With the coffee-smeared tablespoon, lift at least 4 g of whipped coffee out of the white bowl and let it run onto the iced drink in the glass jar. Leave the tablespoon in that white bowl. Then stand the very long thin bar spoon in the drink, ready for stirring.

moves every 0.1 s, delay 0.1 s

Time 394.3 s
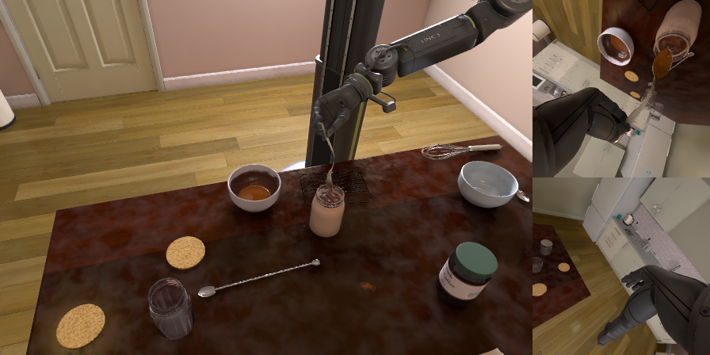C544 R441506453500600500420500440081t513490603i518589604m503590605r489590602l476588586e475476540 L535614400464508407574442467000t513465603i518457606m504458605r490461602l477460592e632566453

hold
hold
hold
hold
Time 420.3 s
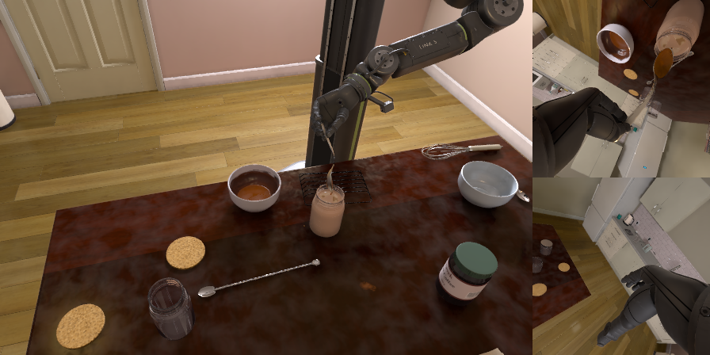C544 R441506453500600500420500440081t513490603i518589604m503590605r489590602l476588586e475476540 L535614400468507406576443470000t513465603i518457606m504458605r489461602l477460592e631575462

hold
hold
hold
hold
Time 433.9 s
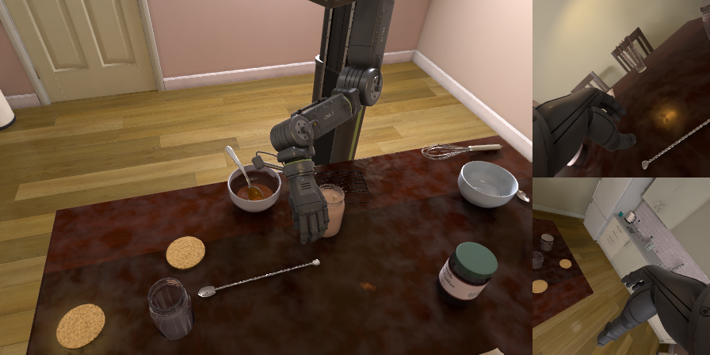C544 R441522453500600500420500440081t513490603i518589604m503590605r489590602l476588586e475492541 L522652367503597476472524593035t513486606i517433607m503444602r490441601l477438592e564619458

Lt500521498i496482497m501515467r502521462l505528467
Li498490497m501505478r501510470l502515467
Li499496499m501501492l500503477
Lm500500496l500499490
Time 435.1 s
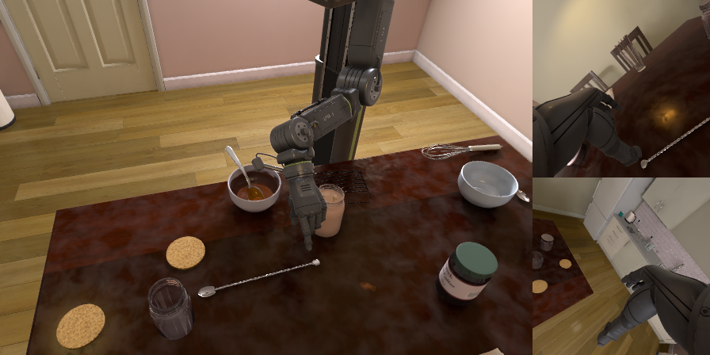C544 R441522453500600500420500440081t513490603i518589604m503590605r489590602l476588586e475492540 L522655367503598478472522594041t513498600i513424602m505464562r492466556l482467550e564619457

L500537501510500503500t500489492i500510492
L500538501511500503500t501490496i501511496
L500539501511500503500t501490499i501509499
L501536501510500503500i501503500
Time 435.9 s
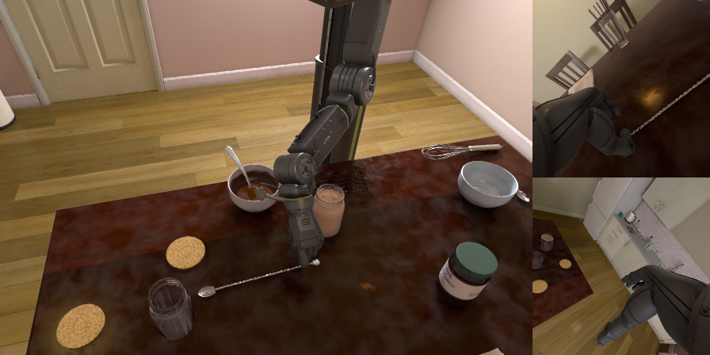C544 R441522452500600500420500440081t513490603i518589604m503590605r489590602l476588586e475492541 L522677367497600498471501596017t514482590i514441591m505463562r492466555l482467550e558615453

hold
Lt501495500
Lt501493498i501507497m500500499l500500499
Lt500499500i500501500m500500499r500500501
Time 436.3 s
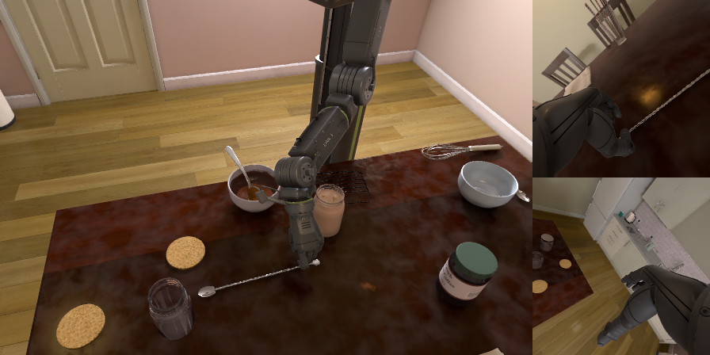C544 R441522453500600500420500440081t513490603i518589604m503590605r489590602l476588586e475492541 L522678367496600499471500596010t514477590i515445591m505464562r492466555l482467550e558615452

L500502501t500498499i500503499r500500501
L500511501t500501501i499497502m500500501
L500518501l500500501
L501522501
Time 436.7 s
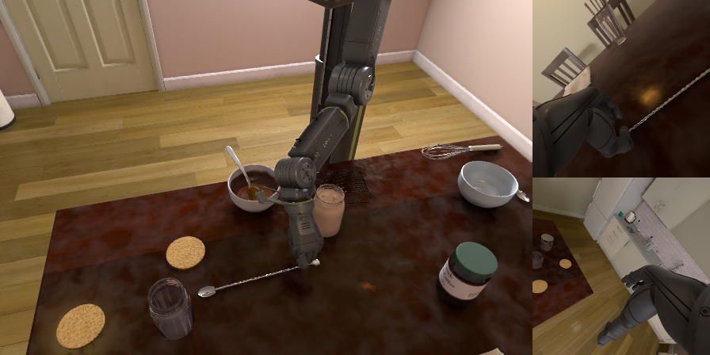C544 R441522453500600500420500440081t513490603i518589604m503590605r489590602l476588586e475492541 L522680367496600499471500596009t514476590i515446592m505464562r492466556l482467550e557614452

L501521502i500501500
L501517502500500500500t500497499i501504498m500500498r500500498l501500499
L501512502t500499500i500501500m500500499r500500499l501500500
L500506502
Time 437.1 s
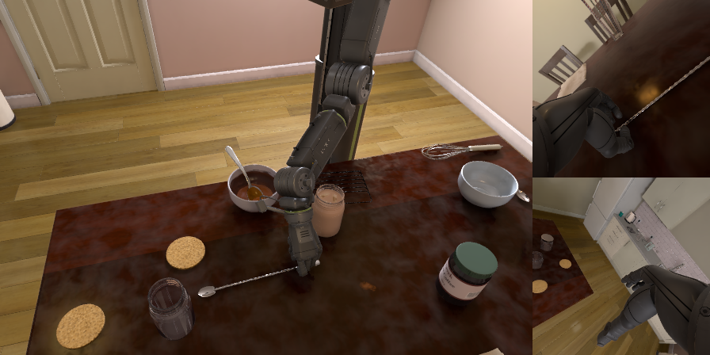C544 R441522452500600500420500440081t513490603i518589604m503590605r489590602l476588586e475492541 L522686367497600499471500596007t514475590i515447591m505464562r492466555l482467550e555612450

Lm500500501r500500501
hold
Lt500496500i501505500
hold
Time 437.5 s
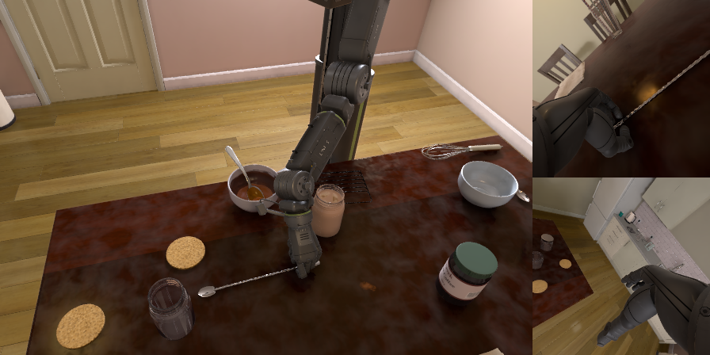C544 R441522453500600500420500440081t513490603i518589604m503590605r489590602l476588586e475492541 L522687367497600499471500596007t514475590i515446592m505464562r492466556l482467550e554612449

Lt500496500i501505500
Lt500497500i500505500
Li500505500
Lt500498500i500505500
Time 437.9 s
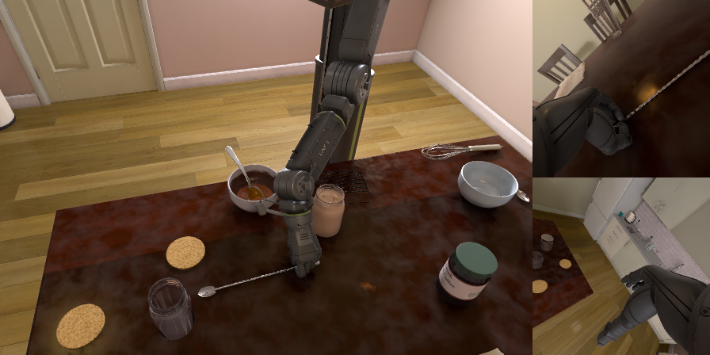C544 R441522453500600500420500440081t513490603i518589604m503590605r489590602l476588586e475492541 L522687367497600499471500596000t515470591i515454592m505464562r492466556l482467550e554612449

Lt500497500i501504499
Lt500496500
Lt500500499
L501499501t500498498i500504498m500500499r500500498l500500499
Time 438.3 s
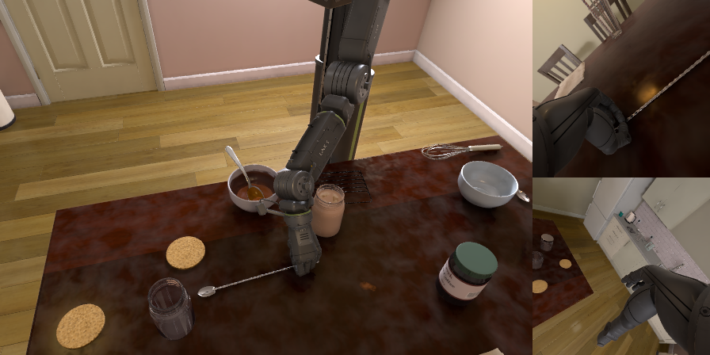C544 R441522453500600500420500440081t513490603i518589604m503590605r489590602l476588586e475492541 L522687367497600499471500596000t515469591i516456592m505464562r492466556l482467550e554612449

Lt501497497i501505497m500500497l500500498
Lt501495498r500500497
Li501504498m500500497l501500498
Lm500500497r500500498l501500498
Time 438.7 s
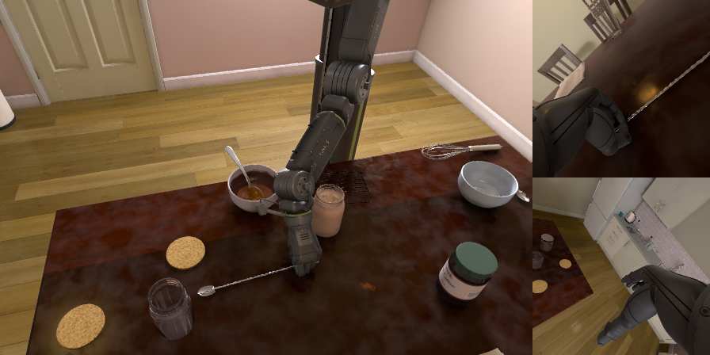C544 R441522453500600500420500440081t513490603i518589604m503590605r489590602l476588586e475492541 L522687367497600499471500596000t515469590i517457592m505464560r492466553l482467549e554612449

Lr500500498
Lm500500497r500500498l500500498
L500498502
L500497501m500500498r500500498l500500498
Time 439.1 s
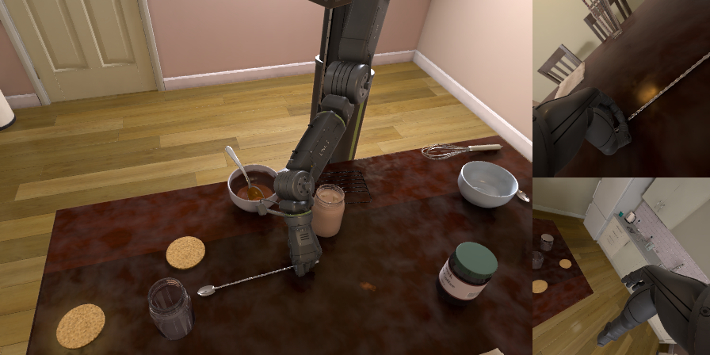C544 R441522453500600500420500440081t513490603i518589604m503590605r489590602l476588586e475492541 L522687367497600499471500596000t515469591i516457592m505464556r492466551l483467546e554612449

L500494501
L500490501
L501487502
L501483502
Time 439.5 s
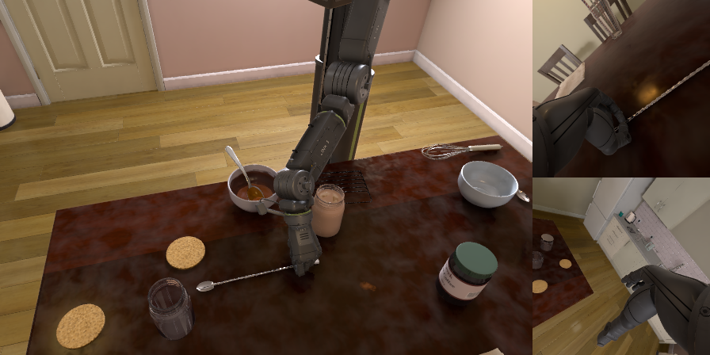C544 R441522452500600500420500440081t513490603i518589604m503590605r489590602l476588586e475492541 L522686367497600499471500596000t515469591i516456592m505464555r492467550l482467545e555613450

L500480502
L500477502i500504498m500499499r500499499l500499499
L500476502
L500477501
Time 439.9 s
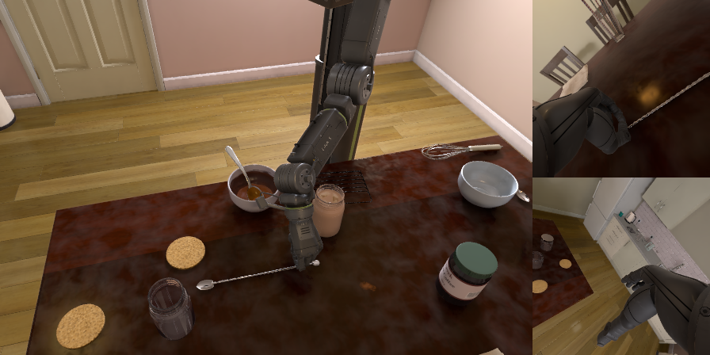C544 R441522453500600500420500440081t513490603i518589604m503590605r489590602l476588586e475492541 L522680367497600499471500596000t515467590i516458591m505463554r492466549l482467544e557615452

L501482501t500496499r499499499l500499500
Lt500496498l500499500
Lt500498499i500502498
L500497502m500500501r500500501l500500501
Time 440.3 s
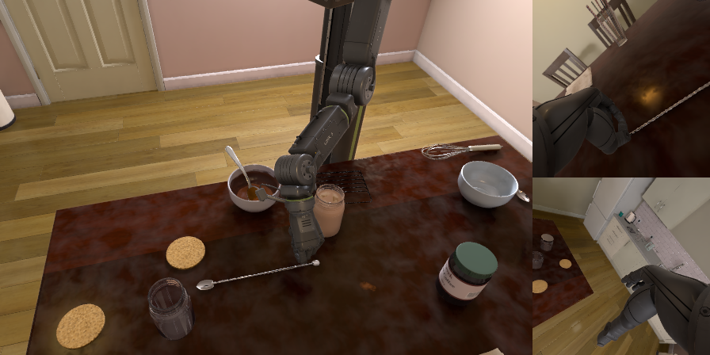C544 R441522453500600500420500440081t513490603i518589604m503590605r489590602l476588586e475492541 L522675367496600499471500596000t515467590i516458591m505463554r491465548l482466544e559615453

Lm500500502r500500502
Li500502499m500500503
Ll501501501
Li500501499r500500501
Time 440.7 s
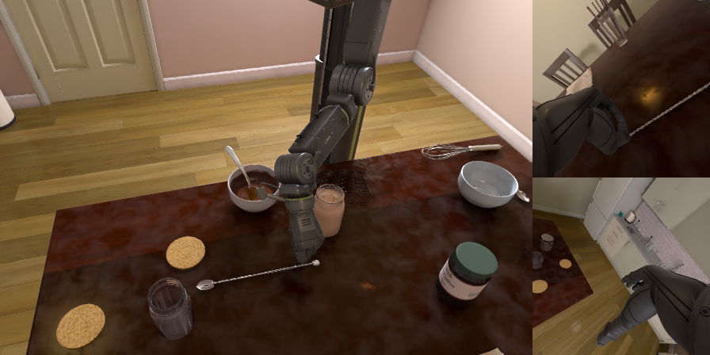C544 R441522453500600500420500440081t513490603i518589604m503590605r489590602l476588586e475492541 L522675367497600499471500596000t515467590i516458591m505463556r491465550l482466545e559616453

Lt500502500i499496500m500501502r500500502l500500501
Lt500508502i499490501m500501503l500500501
Lt500509501i498488501m500501504l501502503
Lm500501503r500500502l501502503
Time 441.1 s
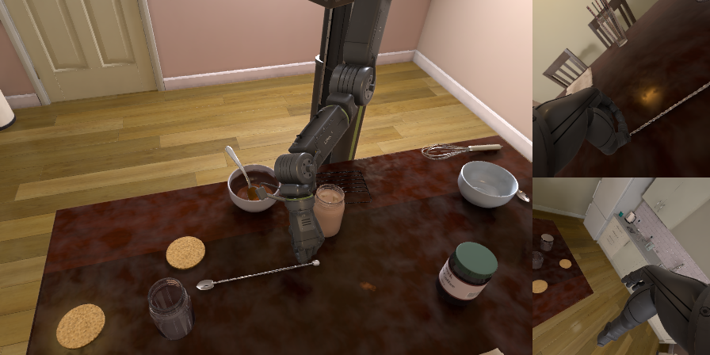C544 R441522453500600500420500440081t513490603i518589604m503590605r489590602l476588586e475492541 L522675367497600499471500596001t515471591i515452592m506464559r491465552l482466546e559616453

Lm500500502
Lm500499502r500500502l500500501
hold
Lr500500501l500499501
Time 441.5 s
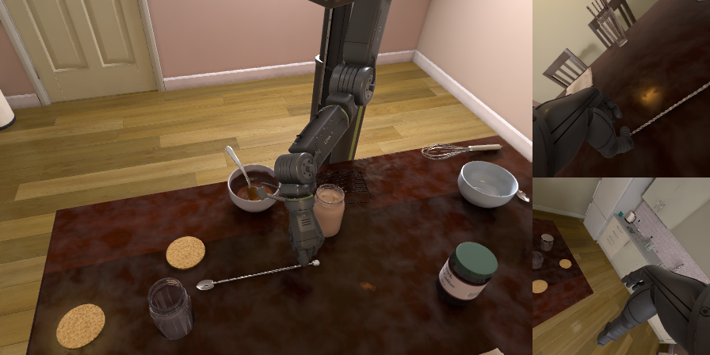C544 R441522453500600500420500440081t513490603i518589604m503590605r489590602l476588586e475492541 L522675367497600499471500596009t514476591i514445592m506464562r491465554l482468549e559616453

L500500501
L500503501500501499500r500501501
L500508501500502499500
L500511501500503498500
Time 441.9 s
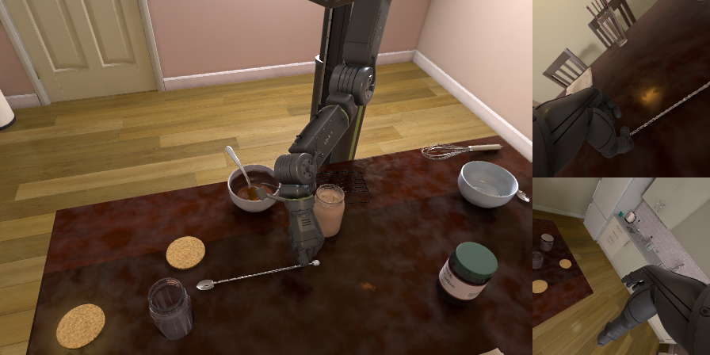C544 R441522453500600500420500440081t513490603i518589604m503590605r489590602l476588586e475492541 L522676367497600499471500596010t514476591i514445592m506463562r491466555l482467550e558615453

L500514501500503499500
L500515501500503498500
L500515502501503498500
L500515502501503498500
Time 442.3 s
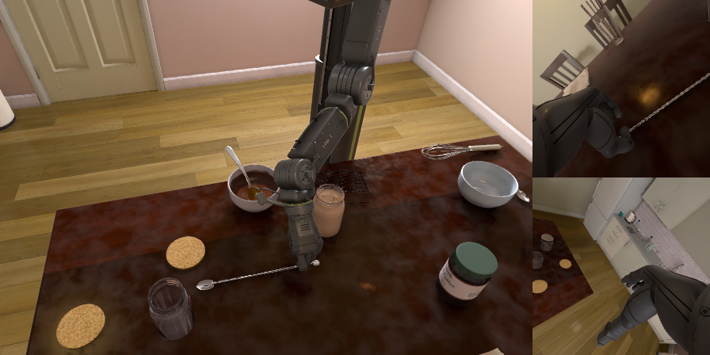C544 R441522453500600500420500440081t513490603i518589604m503590605r489590602l476588586e475492541 L522681367499600499475500597010t514476591i514445592m506463562r491466555l482467550e557614451

L500513502500503499500
L500512501t500499500i500501500
L500511501
L500510501t500499499i500502499
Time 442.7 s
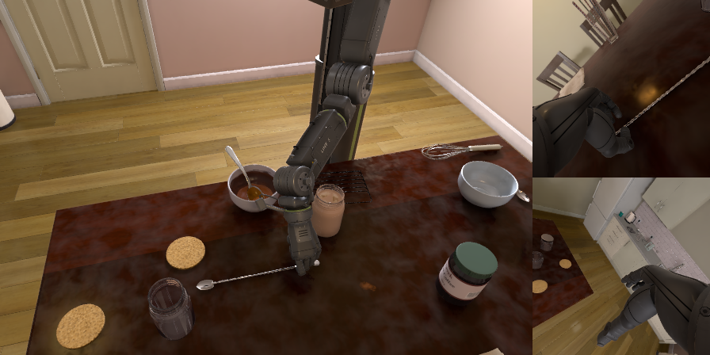C544 R441522453500600500420500440081t513490603i518589604m503590605r489590602l476588586e475492541 L522685367500600500477500597009t514476591i514445592m506463562r491466555l482467550e555613450

L500507501t500496498i501504498m500500499r500500499l500500499
L501505502t500499500i500501500m499500500r500500501l501500500
Ll500500501
Lm500500501r500500501l500500501
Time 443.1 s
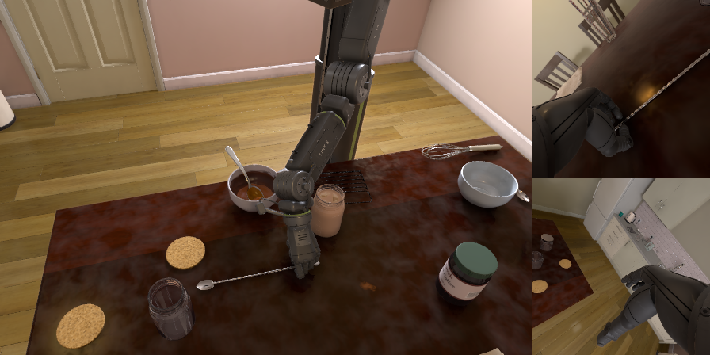C544 R441522453500600500420500440081t513490603i518589604m503590605r489590602l476588586e475492541 L522688367500600500477500597006t515474590i515448591m505463562r492466555l482467550e554612449

hold
Li500498500
hold
Lt500501500
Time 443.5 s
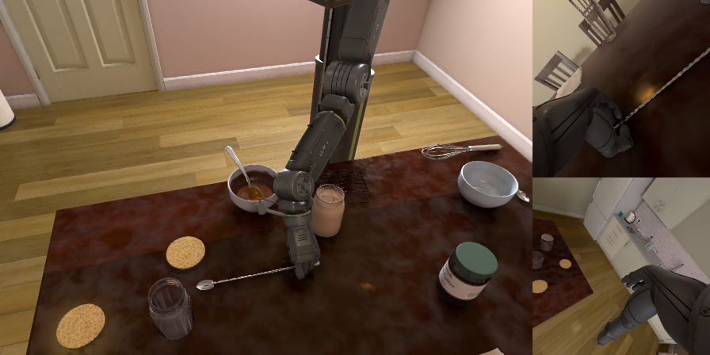C544 R441522453500600500420500440081t513490603i518589604m503590605r489590602l476588586e475492540 L522688367500600500477500597007t515474590i515447591m505463563r492466556l482467550e554611449

Li499499501
hold
Lt500496500i500504501
L500500501
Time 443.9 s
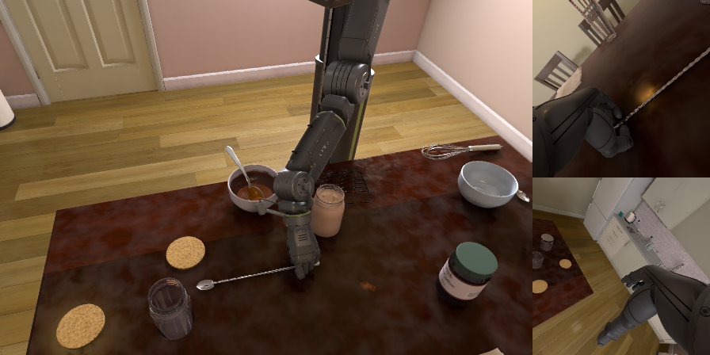C544 R441522453500600500420500440081t513490603i518589604m503590605r489590602l476588586e475492540 L522688367500600500477500597007t515474590i515447591m505463563r492466556l482467550e554611449

Li501505500
Lt500497500i501505500
Li500504500
L501500502t500498500i500504501
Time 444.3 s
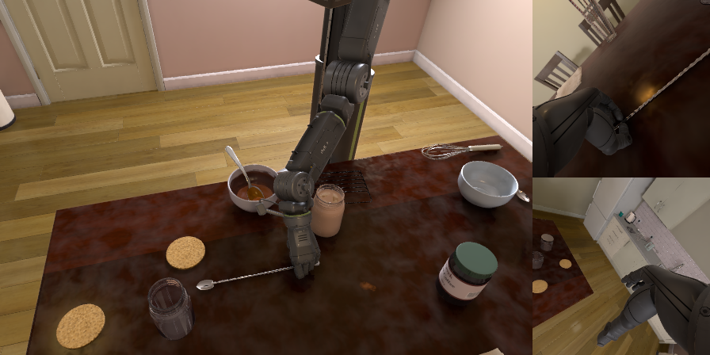C544 R441522453500600500420500440081t513490603i518589604m503590605r489590602l476588586e475492540 L522688367500600500477500597000t515470590i516453591m505463563r492466556l482467550e554611448

Lt500497500i500504500
L501500502t500497500i500504500
Lt500501500i500500501
Lt500498499i500502499m500500499r500500499l500500499
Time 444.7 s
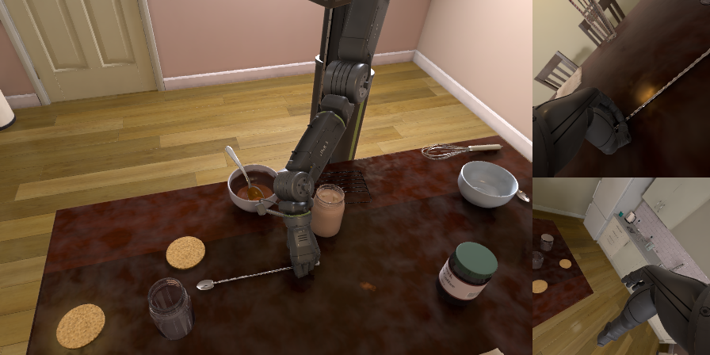C544 R441522453500600500420500440081t513490603i518589604m503590605r489590602l476588586e475492540 L522688367500600499477500597000t514468591i516455592m505463563r492466556l482467550e554611448

Lt501497498i501503498m500500497r500500497l501500498
hold
Lt501496498m500500497l501500498
Li500503499m500500497r500500498l501500498
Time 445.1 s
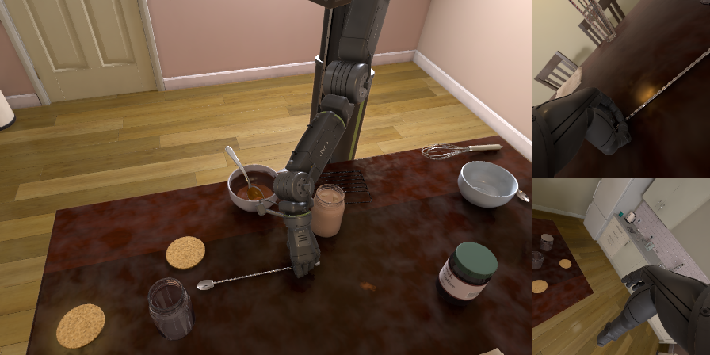C544 R441522453500600500420500440081t513490603i518589604m503590605r489590602l476588586e475492540 L522688367500600500477500597000t515468590i516455591m505463560r492466553l482467549e554611448

Lr500500498
Lm500500497r500500498l500500498
hold
Lm500500497r500500498l500500498
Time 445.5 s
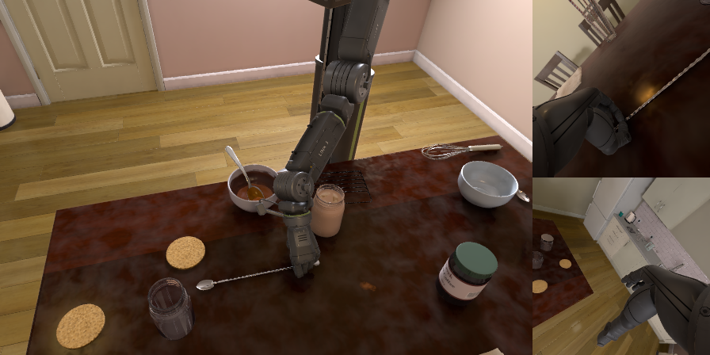C544 R441522453500600500420500440081t513490603i518589604m503590605r489590602l476588586e475492540 L522688367500600499477500597000t515468590i516455591m506463556r492466551l482467546e554611448

hold
hold
hold
hold
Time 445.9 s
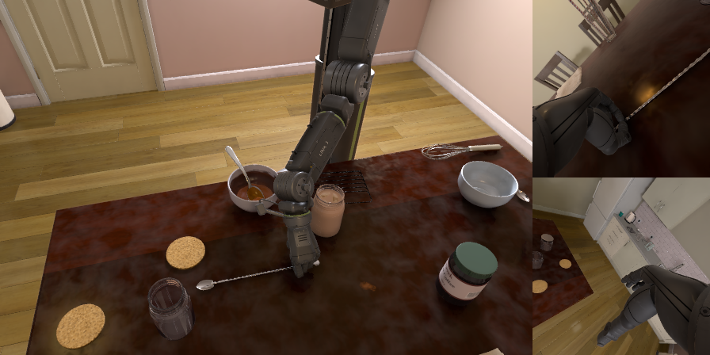C544 R441522453500600500420500440081t513490603i518589604m503590605r489590602l476588586e475492540 L522688367500600499477500597000t515468590i516455591m506463554r492467550l482467545e554611448

L501498502
L501496502
L501493502
L500489502
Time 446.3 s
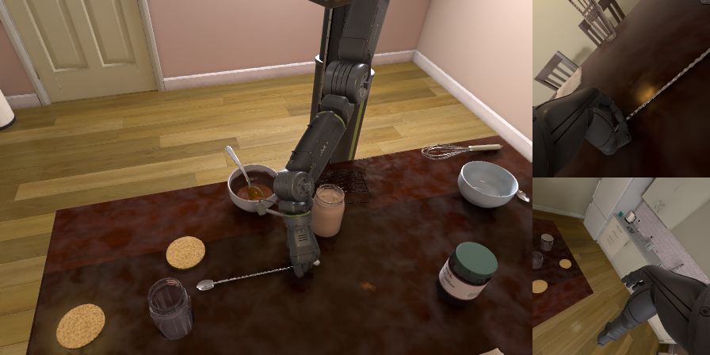C544 R441522452500600500420500440081t513490603i518589604m503590605r489590602l476588586e475492540 L522688367500600500477500597000t515468590i516455591m506463554r492467550l482467545e554612449

L500485502501500499500
L499482502501500497500
L498477501502500493500
L496473500502500490500
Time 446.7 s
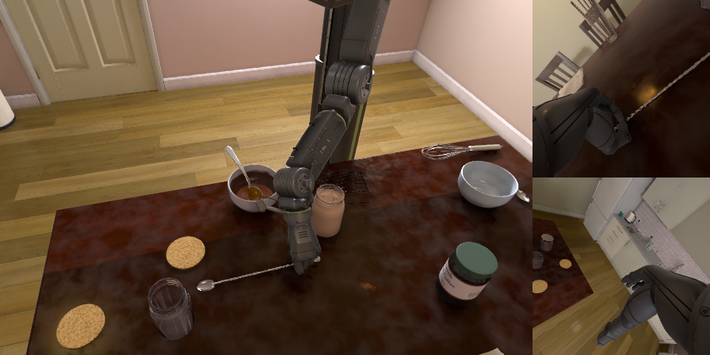C544 R441522453500600500420500440081t513490603i518589604m503590605r489590602l476588586e475492541 L522684367502600501477500597000t515468590i516455591m506463554r492467550l482467545e555613450

L495470500502500488500
L495469500503500488500
L496472501503500489500
L497477501502500491500
